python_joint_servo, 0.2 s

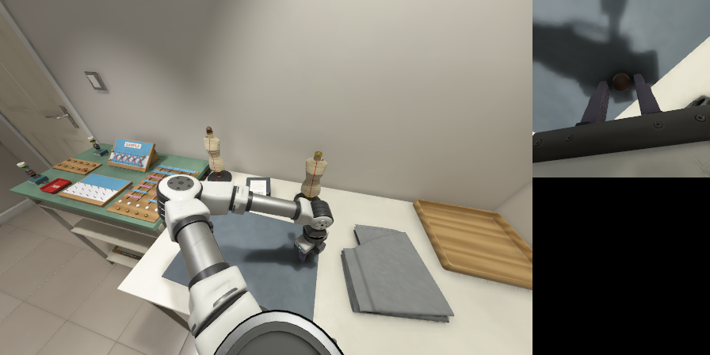R joints -49 95 107 130 97 74 -126, 587 -84 32, 0 1 -100, 71 -71 0, 36. Torso joints 656. Base. Head 9 40. Camera 254 13 657, 75 12 -65, 15 -99 0
arm.servo_j([-0.861, 1.659, 1.861, 2.275, 1.692, 1.299, -2.202])
arm.gripper.move(0.036)
torso.move(0.656)
base.move(0.000, 0.000, 0.000)
head.move(0.155, 0.701)

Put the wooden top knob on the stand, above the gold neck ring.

arm.servo_j([-0.856, 1.647, 1.883, 2.269, 1.717, 1.288, -2.205])
